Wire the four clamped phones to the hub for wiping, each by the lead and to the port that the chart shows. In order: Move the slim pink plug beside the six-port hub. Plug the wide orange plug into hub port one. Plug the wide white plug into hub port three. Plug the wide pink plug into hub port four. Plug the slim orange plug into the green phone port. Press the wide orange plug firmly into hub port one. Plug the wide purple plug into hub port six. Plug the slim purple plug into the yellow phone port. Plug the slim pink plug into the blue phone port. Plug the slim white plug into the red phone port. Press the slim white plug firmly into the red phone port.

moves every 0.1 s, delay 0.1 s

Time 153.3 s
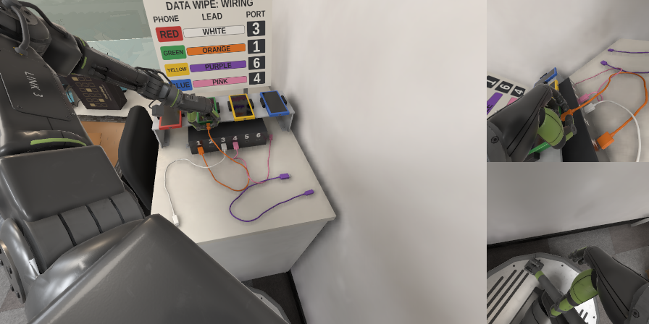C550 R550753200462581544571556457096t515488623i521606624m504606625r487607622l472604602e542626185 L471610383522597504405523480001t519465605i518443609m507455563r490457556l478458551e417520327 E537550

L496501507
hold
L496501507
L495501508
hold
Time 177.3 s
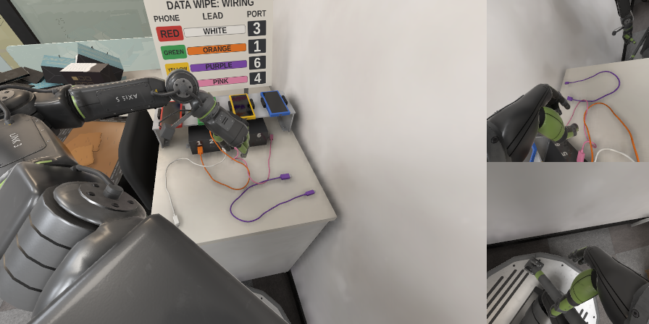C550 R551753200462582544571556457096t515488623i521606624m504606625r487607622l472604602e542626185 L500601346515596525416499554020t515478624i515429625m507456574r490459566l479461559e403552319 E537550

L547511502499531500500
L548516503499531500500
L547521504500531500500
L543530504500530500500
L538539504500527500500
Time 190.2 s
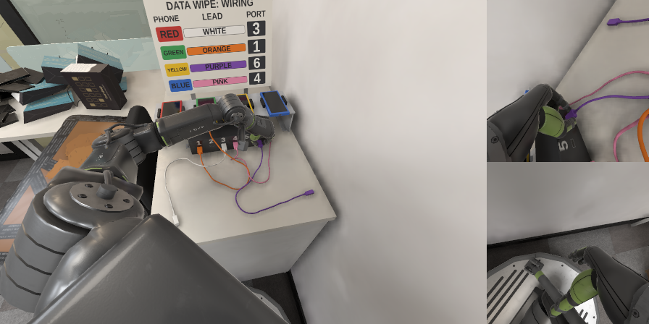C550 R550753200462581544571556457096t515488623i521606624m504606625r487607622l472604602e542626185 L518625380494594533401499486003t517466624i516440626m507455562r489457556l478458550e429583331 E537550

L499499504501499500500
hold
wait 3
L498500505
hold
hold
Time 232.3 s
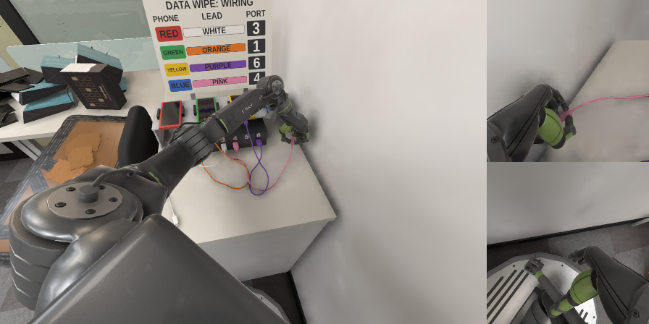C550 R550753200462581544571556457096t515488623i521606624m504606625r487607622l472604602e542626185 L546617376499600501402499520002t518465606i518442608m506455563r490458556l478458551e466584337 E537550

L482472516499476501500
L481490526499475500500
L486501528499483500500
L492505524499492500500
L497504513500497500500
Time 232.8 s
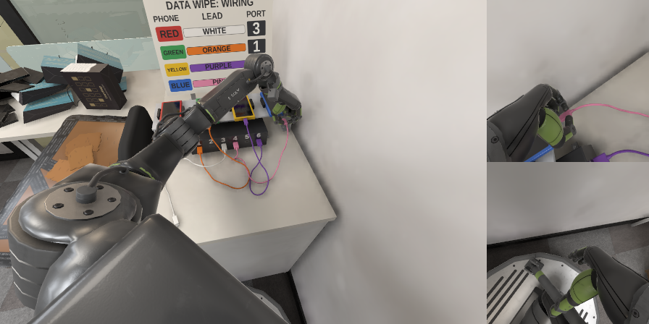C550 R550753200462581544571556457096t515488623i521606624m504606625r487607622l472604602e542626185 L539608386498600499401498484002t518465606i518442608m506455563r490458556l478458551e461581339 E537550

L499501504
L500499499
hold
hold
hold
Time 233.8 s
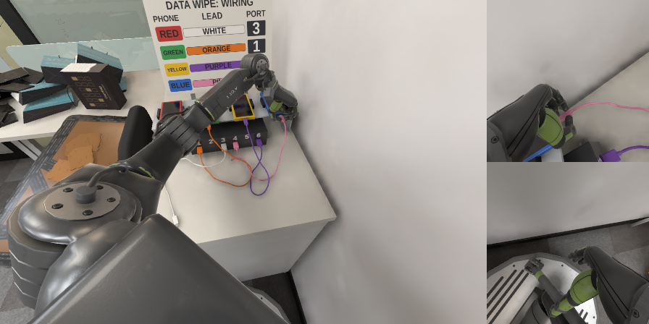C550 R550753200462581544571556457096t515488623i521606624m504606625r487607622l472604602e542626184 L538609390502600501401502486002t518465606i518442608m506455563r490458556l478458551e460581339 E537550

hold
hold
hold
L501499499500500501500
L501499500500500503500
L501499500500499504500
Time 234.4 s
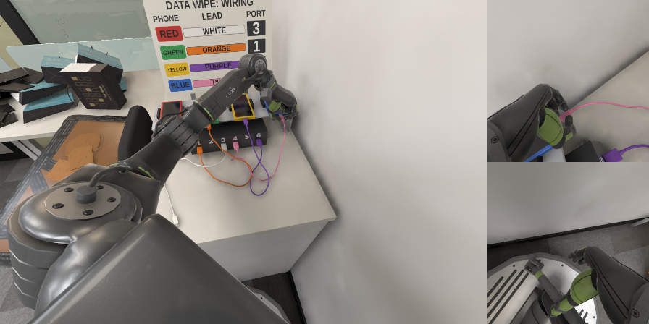C550 R550753200462582544571556457096t515488623i521606624m504606625r487607622l472604602e542626184 L538609391502600502401502487002t518465606i518442608m506455563r490458556l478458551e461581339 E537550

L501500501
hold
L501500500
hold
L500499500t500482488i504518487r500499500
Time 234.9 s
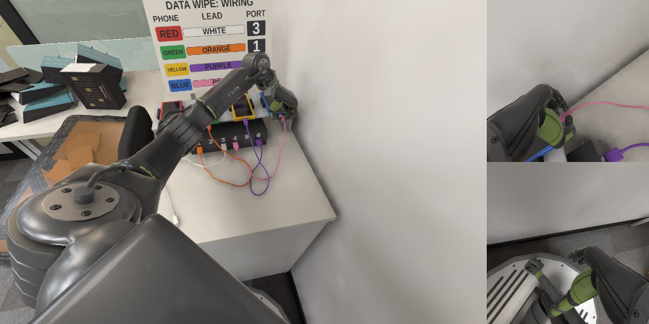C550 R550753200462581544571556457096t515488623i521606624m504606625r487607622l472604602e542626184 L538609392499600502401499486002t518465606i518442608m506455563r490458556l478458551e462580339 E537550

L500499500
L500500500
L500500501
L500499499
L500498499
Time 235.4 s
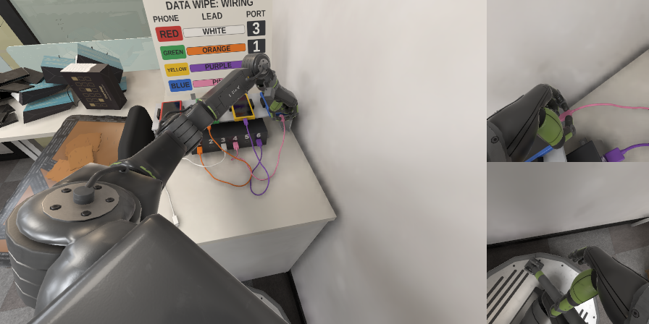C550 R550753200462581544571556457096t515488623i521606624m504606625r487607622l472604602e542626185 L538610392499600502401499486002t518465606i519442608m506455563r490457556l478458551e462580339 E537550

hold
hold
hold
hold
L500498499
L500498498
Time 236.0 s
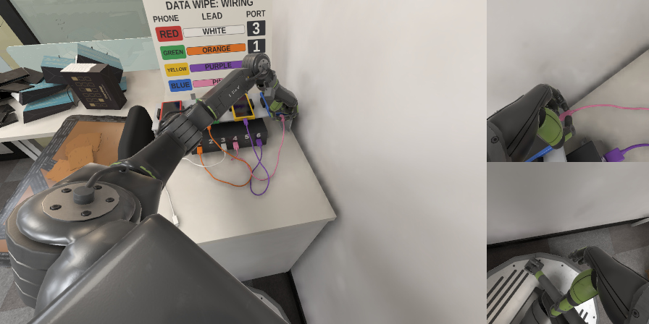C550 R550753200462581544571556457096t515488623i521606624m504606625r487607622l472604602e542626185 L538610392499600502401499486002t517465606i519442608m506455563r490457556l478458551e462580339 E537550

L500498496
L500498496
L499496497501501500500
L498496498
hold
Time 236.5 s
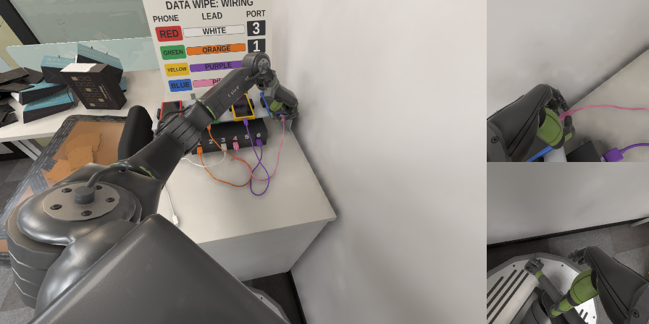C550 R550753200462581544571556457096t515488623i521606624m504606625r487607622l472604602e542626184 L538609391499600503401499487002t517465606i519442608m506455563r490457556l478458551e462580339 E537550

hold
L500498499
hold
Lt502482489
L500499498499497499500
L500499498499494498500
L499499499499493497500
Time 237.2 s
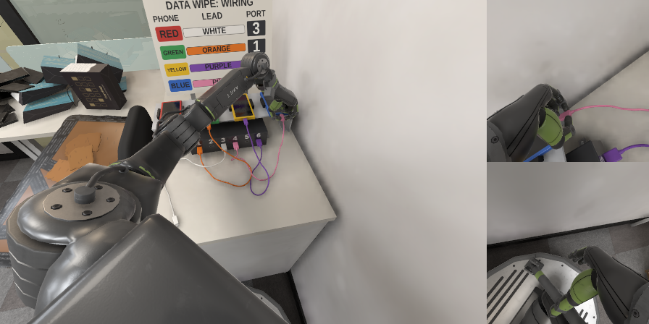C550 R550753200462581544571556457096t515488623i521606624m504606625r487607622l472604602e542626184 L538608391500600502401500484002t517465606i519442608m506455563r490457556l478458551e461580339 E537550

L499499499499493497500
L500499499499494498500
L501499499499496498500
hold
L500499500500499500500
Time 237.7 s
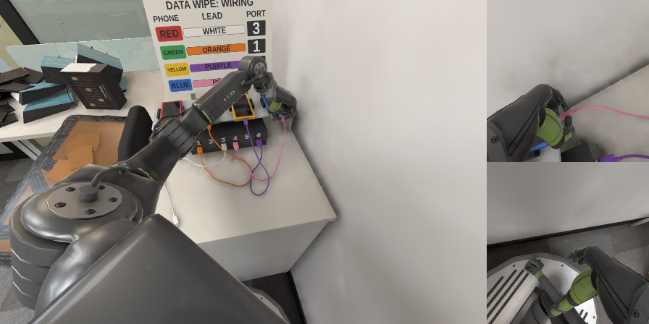C550 R550753200462581544571556457096t515488623i521606624m504606625r487607622l472604602e542626184 L538609391504600500404504474002t517465606i519442608m506455563r490457556l478458551e458582338 E537550

L500500500
L501500500
L501500500
hold
L500499500
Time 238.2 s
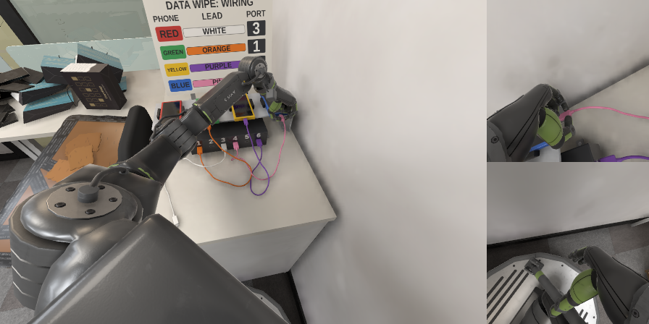C550 R550753200462581544571556457096t515488623i521606624m504606625r487607622l472604602e542626184 L538609392504600500404504473002t517465606i519442608m506455563r490457556l478458551e459582338 E537550

L500499501
hold
L500498499
hold
hold
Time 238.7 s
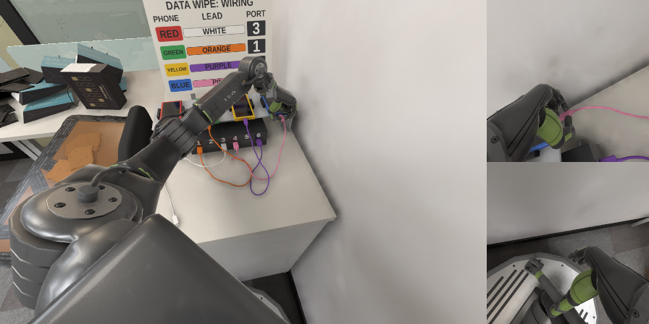C550 R550753200462581544571556457096t515488623i521606624m504606625r487607622l472604602e542626185 L538609392504600500404504473002t517465606i519442608m506455563r490457556l478458551e459582338 E537550

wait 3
L500499498
L500499497
L500498496
L500497496
Lt503482490
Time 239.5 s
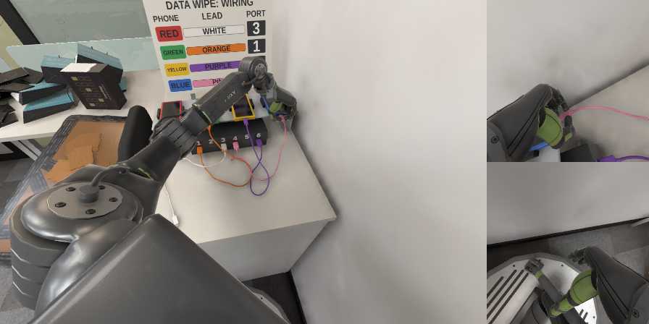C550 R550753200462582544571556457096t515488623i521606624m504606625r487607622l472604602e542626184 L538609391504600500404504473002t517465606i519442608m506455563r490457556l478458551e458583338 E537550

L499498498
L499498499500500499500
hold
hold
hold
L500499499501501502500
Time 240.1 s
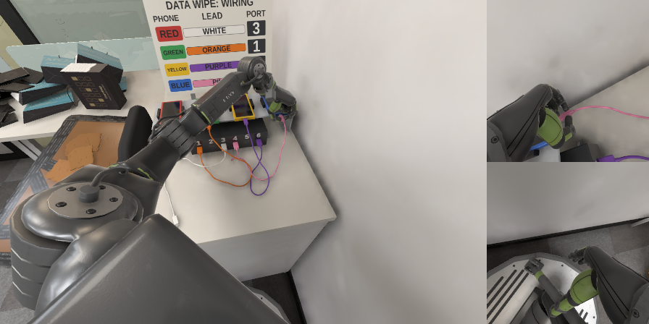C550 R550753200462582544571556457096t515488623i521606624m504606625r487607622l472604602e542626184 L538609391505600500404505473002t517465606i519442608m506455563r490457556l478458551e458583338 E537550

L501499499501502504500
L501499500501502504500
L501499500
L501500500
L501500500
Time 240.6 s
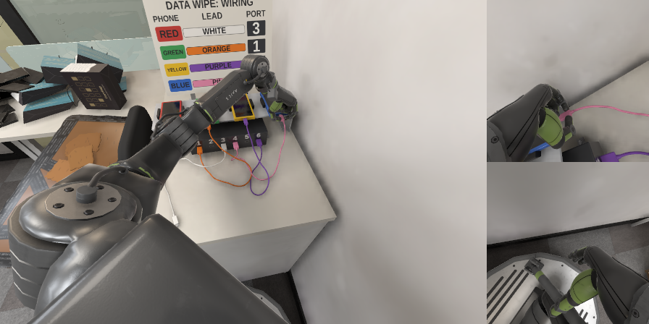C550 R550753200462581544571556457096t515488623i521606624m504606625r487607622l472604602e542626184 L538609391500600501403501476002t517465606i519442608m506455563r490457556l478458551e460581338 E537550

L500500501
hold
L500499500t503481489i504519486
L500499501
hold
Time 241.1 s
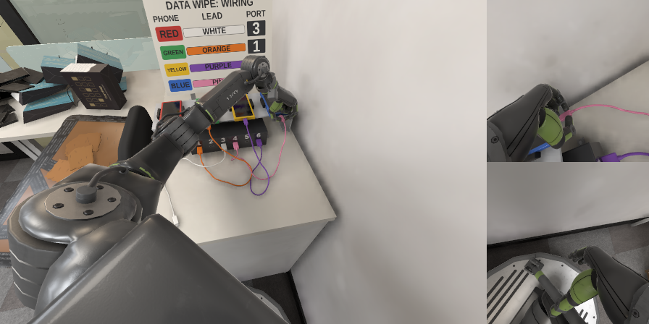C550 R550753200462581544571556457096t515488623i521606624m504606625r487607622l472604602e542626185 L538610392500600502403501476002t518466607i519442608m506455563r490457556l478458551e460581339 E537550

L500499499
hold
L499499499
hold
hold
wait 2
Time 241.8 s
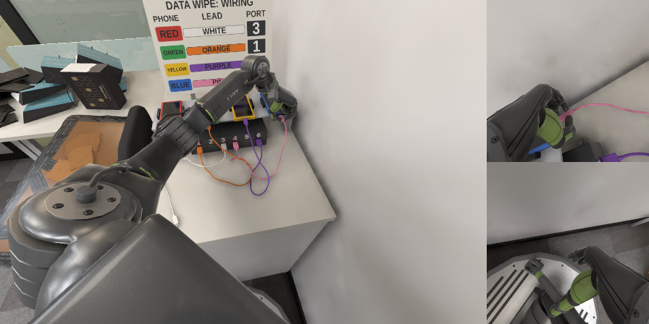C550 R550753200462581544571556457096t515488623i521606624m504606625r487607622l472604602e542626185 L538610392500600502403501476002t518466607i519442608m506455563r490457556l478458551e460581339 E537550

L499498499
L499498500
L499499500
L499499500
hold
L499499501
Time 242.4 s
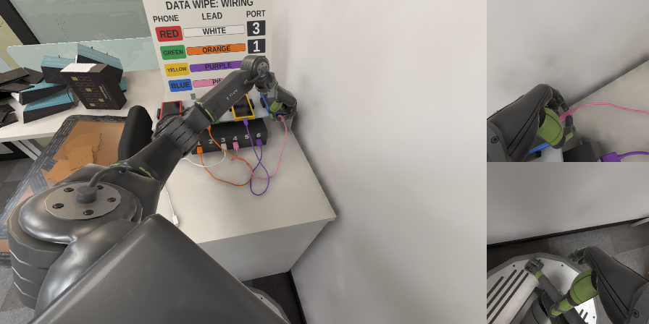C550 R550753200462581544571556457096t515488623i521606624m504606625r487607622l472604602e542626185 L538610392500600502403501476002t519466607i518442608m506455563r490457556l478458551e460581339 E537550

L499499502
hold
L498499503
hold
L498499503
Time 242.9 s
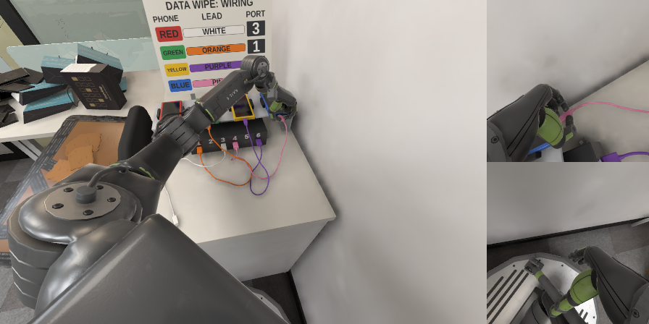C550 R550753200462581544571556457096t515488623i521606624m504606625r487607622l472604602e542626185 L538610393500600501403501476002t519466607i518442608m506455563r490457556l478458551e460581339 E537550

L498499503
hold
hold
L498499500
L499499496t499480488
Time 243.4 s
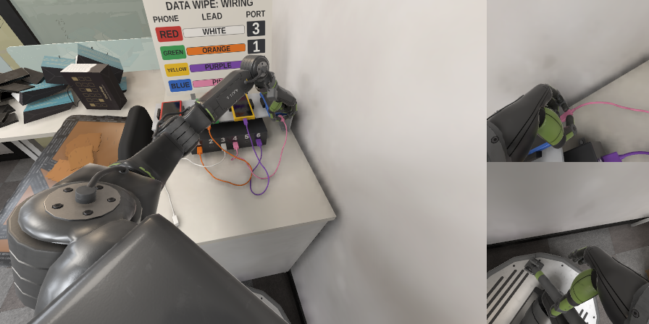C550 R550753200462581544571556457096t515488623i521606624m504606625r487607622l472604602e542626185 L538610393500600502403501476002t520466607i519443607m506455563r490457556l478458551e460581339 E537550

L500498493
L500497492
L500497497
L499497502
L499497503
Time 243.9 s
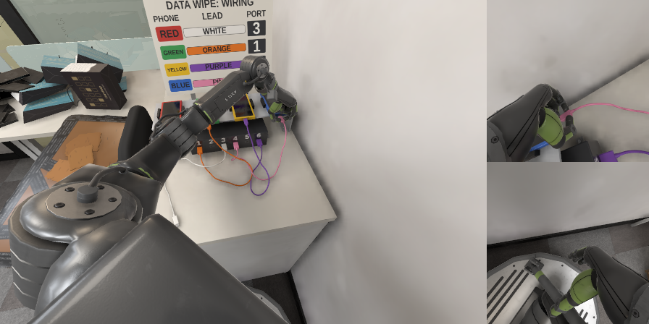C550 R550753200462582544571556457096t515488623i521606624m504606625r487607622l472604602e542626185 L537609391500600502403501476002t519466607i518442608m506455563r490457556l478458551e459581339 E537550

hold
hold
hold
L501498499501503499500
L502499498502505497500
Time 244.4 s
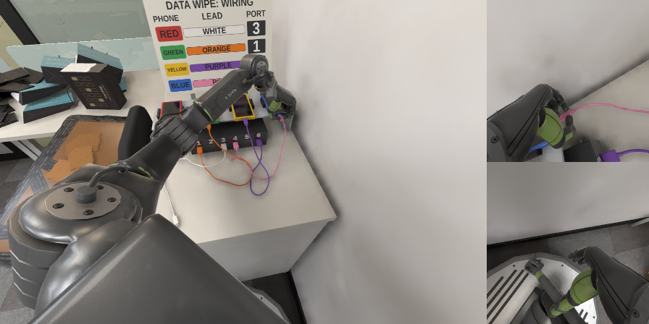C550 R550753200462581544571556457096t515488623i521606624m504606625r487607622l472604602e542626185 L537609392501600502403501477002t519466607i518442608m506455563r490457556l478458551e459581339 E537550

L503499498503504497500
L502499499502503498500
hold
L500499500
L500500500
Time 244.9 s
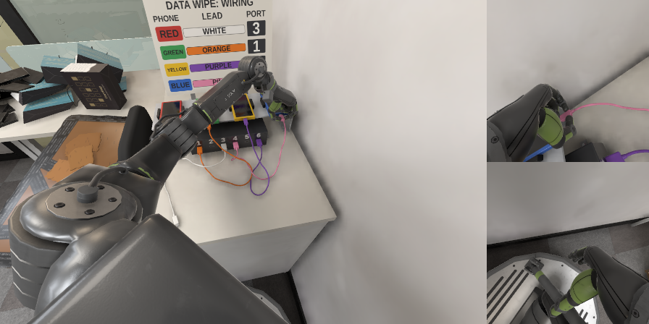C550 R550753200462581544571556457096t515488623i521606624m504606625r487607622l472604602e542626184 L538609392504600504402505482002t519466607i518442608m506455563r490457556l478458551e459582338 E537550

L501500500
L501500501
hold
L500499499
hold
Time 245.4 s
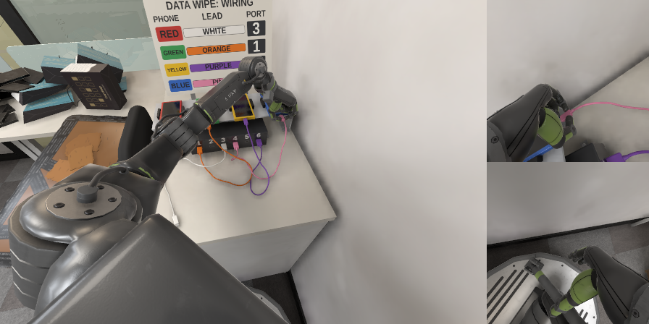C550 R550753200462581544571556457096t515488623i521606624m504606625r487607622l472604602e542626185 L538609392504600505402505482002t518466607i518442608m506455563r490457556l478458551e460582338 E537550

hold
hold
hold
hold
Lt500482490
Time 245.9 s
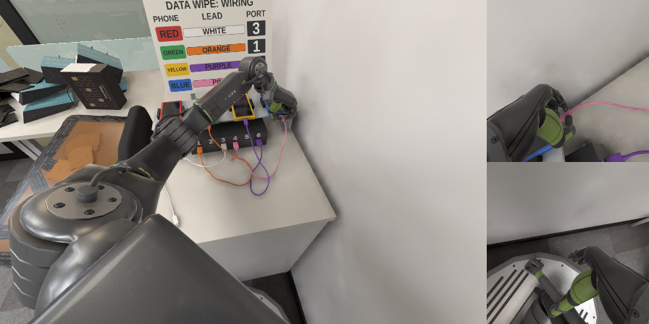C550 R550753200462581544571556457096t515488623i521606624m504606625r487607622l472604602e542626185 L538610392504600504402505482001t518464606i518442608m506455563r490457556l478458551e459582338 E537550

hold
hold
L499498500
hold
L498498500
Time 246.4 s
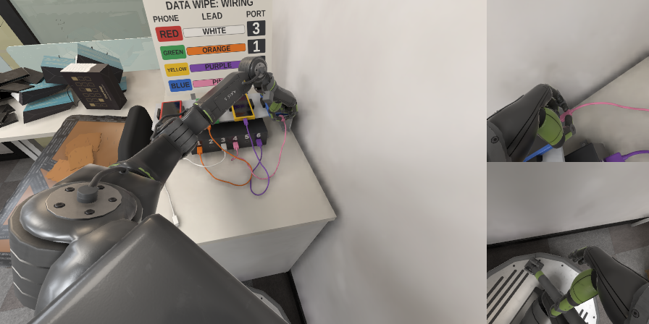C550 R550753200462581544571556457096t515488623i521606624m504606625r487607622l472604602e542626185 L538610392504600504402505482001t518464606i518442608m506455563r490457556l478458551e459582338 E537550

hold
L498498501
L498499501
L498498502
L498498503
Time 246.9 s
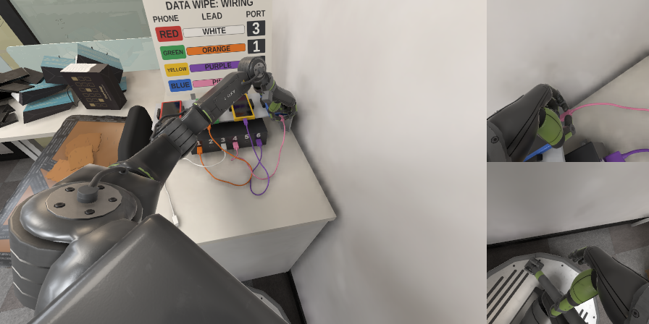C550 R550753200462581544571556457096t515488623i521606624m504606625r487607622l472604602e542626185 L538610392504600504402505482001t517464606i518442608m506455563r490457556l478458551e459582338 E537550

hold
L498499503
L498499504
L498498505
L497498505
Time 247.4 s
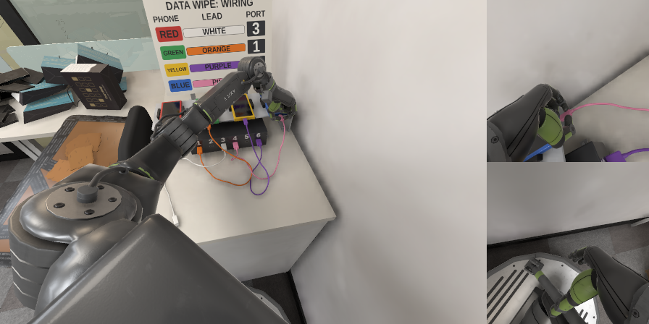C550 R550753200462581544571556457096t515488623i521606624m504606625r487607622l472604602e542626185 L538610393504600504402505482001t518464606i519442608m506455563r490457556l478458551e459582339 E537550

hold
hold
hold
L497499503
L498499502
L498499501501500498500i505520485
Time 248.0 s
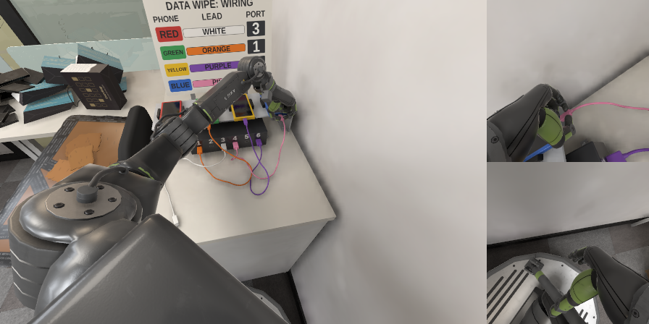C550 R550753200462581544571556457096t515488623i521606624m504606625r487607622l472604602e542626185 L538610393504600504402505482001t518464606i519442608m506455563r490457556l478458551e459582339 E537550

L497499500501500496500
L497499501501500495500
L498499501501499495500
L498499501501499495500
L498499501501500495500
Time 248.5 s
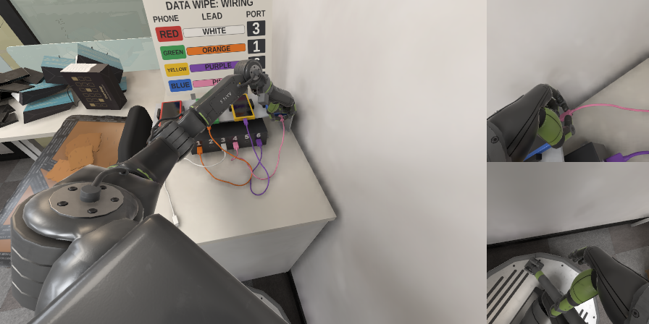C550 R550753200462581544571556457096t515488623i521606624m504606625r487607622l472604602e542626185 L538610393511599506402512483001t517464606i518442608m506455563r490457556l478458551e456584337 E537550

L498499501
hold
hold
hold
hold
L499499502
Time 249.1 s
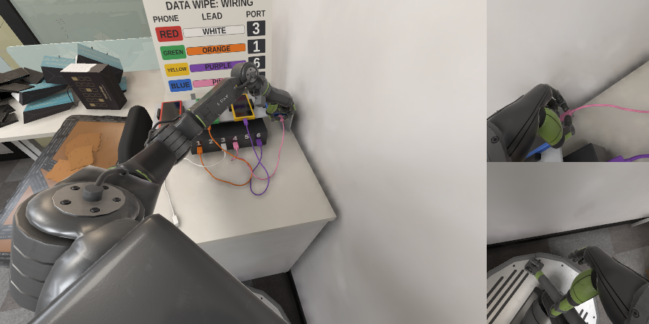C550 R550753200462581544571556457096t515488623i521606624m504606625r487607622l472604602e542626185 L538610393515599507403516483001t517464606i518442608m506455563r490457556l478458551e455585337 E537550

L500499502
hold
L499499503
hold
L499499504t501483491i505520484
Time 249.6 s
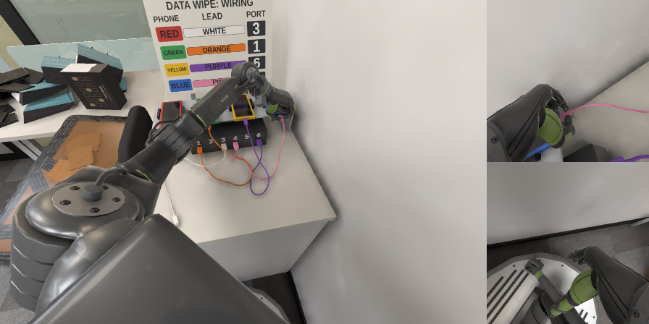C550 R550753200462581544571556457096t515488623i521606624m504606625r487607622l472604602e542626185 L538610393515599506403516483001t517464606i518443608m506455563r490457556l478458551e455585337 E537550

L499499505
L498499505
L498499505
L497499506
L497499506
